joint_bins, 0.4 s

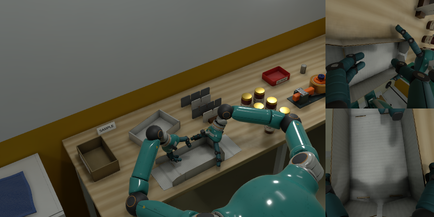R joints 86 60 -45 101 95 -78 60, 531 -92 18, 1 48 -88, 100 -6 -2, 126, tips 0 -103 125, 12 102 129, -12 101 130. L joints 90 42 -34 89 -90 86 -34, 560 6 71, -2 -60 -80, -2 -80 60, 59, tips 0 34 146, 12 -42 147, -12 -41 148. Torso joints 360. Camera -514 709 1444, 66 -37 -65, -54 -84 -6

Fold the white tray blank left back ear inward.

128 128 128 128 128 128 128 255 128 129 129 128 128 128 128 130 128 146 133 134 77 142 145 90 117 128 128 128 128 134 128 128 133 128 128
